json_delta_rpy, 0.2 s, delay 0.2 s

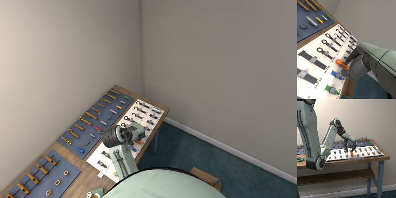R 403 185 66, -8 -5 -100, 97 -25 -7, 9, tips 20 36 148, 21 77 150, 8 52 90, -13 49 79. Base. Camera 105 21 790, 63 18 -76, 27 -96 0

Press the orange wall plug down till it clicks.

{"arm": {"position": {"x": 0.0, "y": -1.0, "z": -10.0}}}
